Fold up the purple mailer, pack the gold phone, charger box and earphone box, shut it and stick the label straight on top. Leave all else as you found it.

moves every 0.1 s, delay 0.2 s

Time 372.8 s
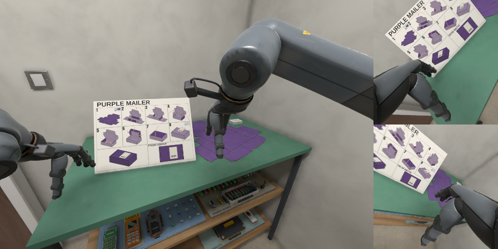C522 R516545331501600500501500600096t517487622i529606624m506607625r482607621e597526282 L416572326500600500498500400096t517513622i529394623m506393625r482393621e369549227 E501522

hold
R500499500 L500498500
R500495500e500495500 L500495500e500495500
R500489500e500489500 L500489500e500489500
R500484499e500483500 L500484500e500483500
R500480499e500480500 L500480499e500480500
R500476500e499478500 L501476500e500478501
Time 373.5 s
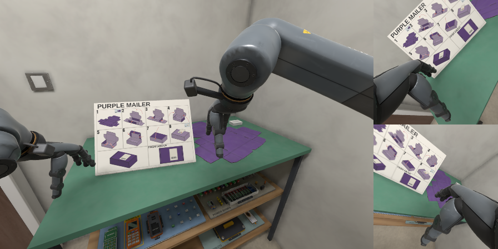C522 R516544331501600500501500600096t517487622i529606624m506607625r482607621e596527282 L415572326500600500498500400096t517513622i529394623m506393625r482393621e369550227 E501522

R501475500e499478500 L501475500e500478501
R501476500e499478500 L500476500e500478501
R500477500e500478500 L500478500e500479500
R500478500e500479500 L500479500e500479500
R500479500e500479500 L500479500e500479500
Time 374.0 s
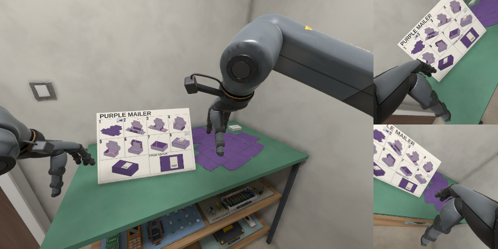C522 R516543331501600500501500600096t517487622i529606624m506607625r482607621e596527282 L416571326500600500498500400096t517513622i529394623m506393625r482393621e369550227 E501522

R500480500e500479500 L500480500e500479499
R500480500e500479500 L500479500e500480499
R500480500e500480500 L500480499e500480500
R500479500e500480500 L500479499e500480500
R500480500e500480500 L500480500e500480500
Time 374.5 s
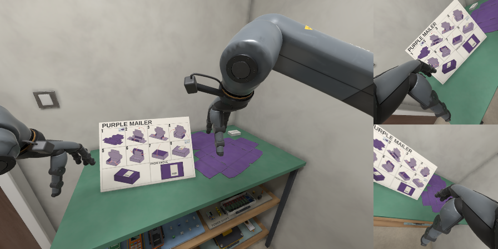C522 R516543331501600500501500600096t517487622i529606624m506607625r482607621e596526282 L416570327500600500498500400096t517513622i529394623m506393625r482393621e370550227 E501522

R500480500e500480500 L500480500e500480500
R500481500e500480500 L500481500e500480500
R500481500e500480500 L500481500e500480500
R500479500e500480500 L500480500e500480500
R500480500e500480500 L500480500e500480500
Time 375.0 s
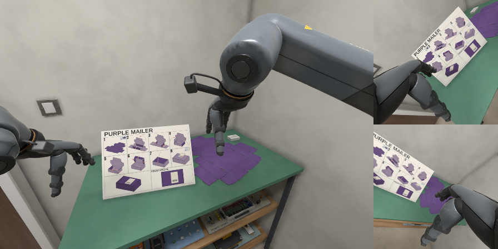C522 R516543331501600500501500600096t517487622i529606624m506607625r482607621e596526282 L416571326500600500498500400096t517513622i529394623m506393625r482393621e370550227 E501522

R500481499e500480500 L500480500e500480500
R500481499e501480500 L500480500e500480500
R500479500e500479500 L500480500e500479500
R500481500e501480500 L500481500e500480499
R500485500e502482500 L500485500e500481498
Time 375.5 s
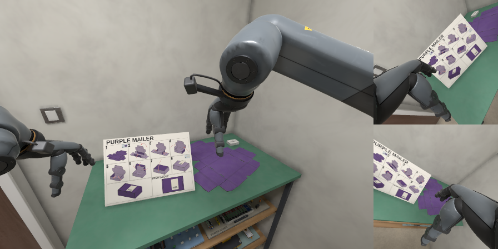C522 R516543331501600500501500600096t517487622i529606624m506607625r482607621e596527282 L416571327500600500498500400096t517513622i529394623m506393625r482393621e369550227 E501522

R501491500e501488500 L500491500e500488498
hold
L500499500
hold
hold
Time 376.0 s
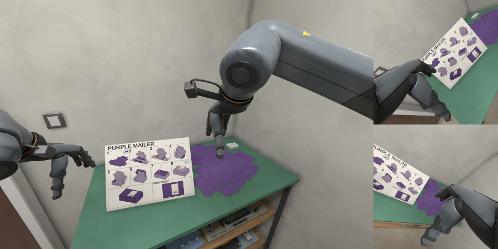C522 R516545331501600500501500600096t517487622i529606623m506607625r482607621e597526282 L415573327500600500498500400096t517513622i529394623m506393625r482393621e369549227 E501522

hold
E498502
R500499500 E481517
E452544
E418575
E395597
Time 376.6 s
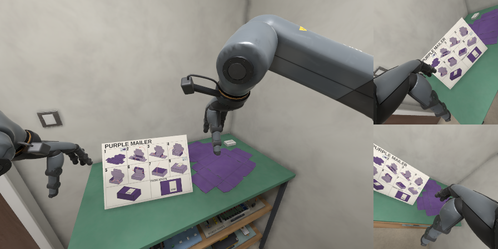C524 R512544332501600500497500600096t517487622i529606623m506607625r482607621e594525286 L412571324500600500501500400096t517513622i529394623m506393625r482393621e369548222 E499524

E389602
E403589
E435560
hold
hold
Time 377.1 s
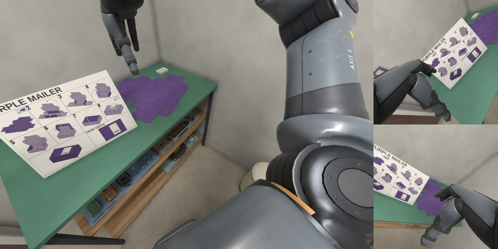C551 R458533331501600501449500586096t517487622i529606623m506607625r482607621e552514330 L374560274500600500550500414096t517513622i529394623m506393625r482393621e387537165 E469551

hold
hold
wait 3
B500500497
B501500491
B502500482
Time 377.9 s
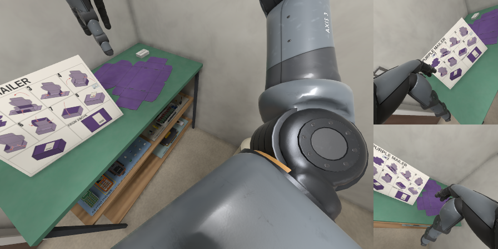C555 R450531329501600501442500582096t517487622i529606623m506607625r482607621e544513335 L371559266500600500557500418096t517513622i529394623m506393625r482393621e392536158 E465555

B502500474
L501500502 B502500466
B503500460
R502500500 B504500453
L501499501 B504500447
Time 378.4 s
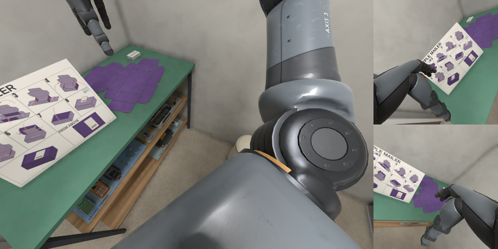C555 R450531329501600501442500582096t517487622i529606623m506607625r482607621e544513335 L371559266500600500557500418096t517513622i529394623m506393625r482393621e393536158 E465555

B505500441
B505500436
B506500431
B506500426
B506500422
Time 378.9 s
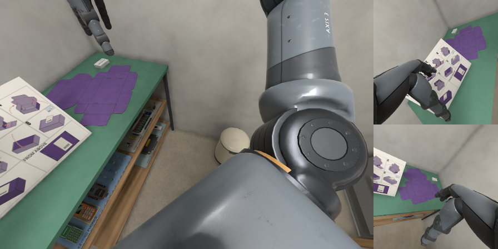C555 R451531329501600501442500582096t517487622i529606623m506607625r482607621e545513336 L372559266500600500557500418096t517513622i529394623m506393625r482393621e392536158 E465555

L501500501 B506499419
B507499417
B507499415
R501500501 B507499414
B507499414
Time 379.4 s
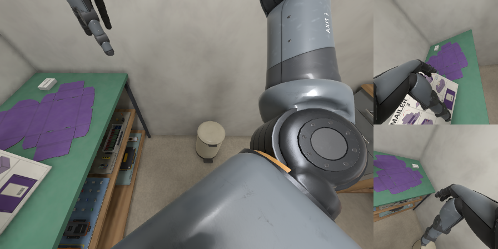C555 R451531329501600501442500582096t517487622i529606623m506607625r482607621e545513336 L372559266500600500557500418096t517513622i529394623m506393625r482393621e392536158 E465555

B507499415
B507499417
B507499419
B506499422
B506499425
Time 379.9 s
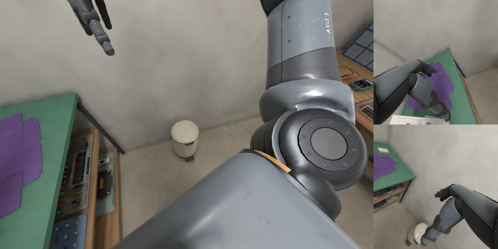C555 R451531329501600500442500582096t517487622i529606623m506607625r482607621e545513335 L372559266500600499557500418096t517513622i529394623m506393625r482393621e392536158 E465555

B506500429
L500500499 B506500434
B505500439
R499499499 B504500445
B503500451
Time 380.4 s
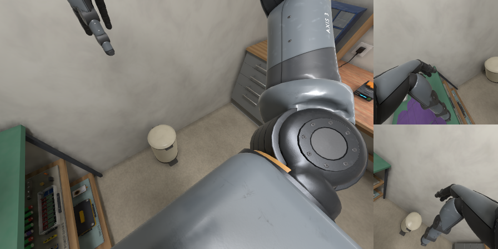C555 R451531329501600500442500582096t517487622i529606623m506607625r482607621e545513335 L372559266500600499557500418096t517513622i529394623m506393625r482393621e392536158 E465555

L500499498 B503500458
B503500465
B503500472
B502500480
R499500499 B501500487
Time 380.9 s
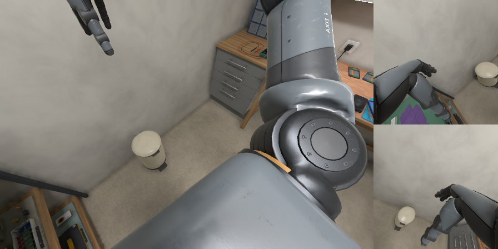C555 R450531329501600501442500582096t517487622i529606623m506607625r482607621e544513335 L371559266500600499557500418096t517513622i529394623m506393625r482393621e392536158 E465555

L500500498
hold
hold
hold
hold
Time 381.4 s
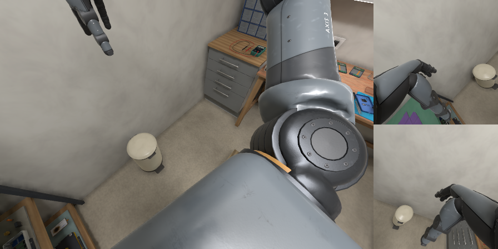C555 R450531329501600501442500582096t517487622i529606623m506607625r482607621e544513335 L371559265500600500557500418096t517513622i529394623m506393625r482393621e392536158 E465555

hold
R500500500
hold
hold
hold
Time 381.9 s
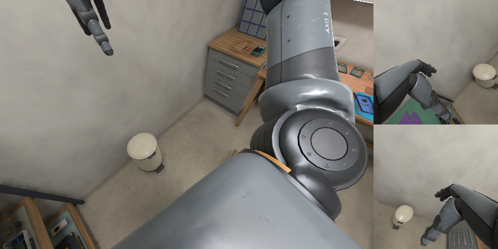C555 R450531329501600501442500582096t517487622i529606624m506607625r482607621e544513335 L371559265500600500557500418096t517513622i529394623m506393625r482393621e392536158 E465555

hold
B503500505
B509500514
B515500526
L497501501 B521501536
R496501501 B526501546
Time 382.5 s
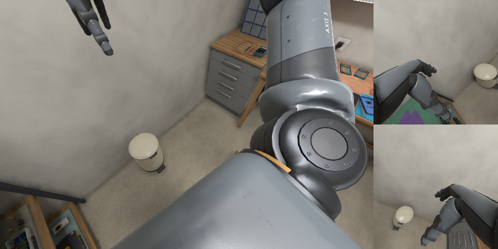C555 R450531329500600501442500582096t517487622i529606624m506607625r482607621e545513335 L371559266500600500557500418096t517513622i529394623m506393625r482393621e391536159 E465555

L498501500 B532502553
L499501499 B536502560
B540502566
B544503571
B547503577
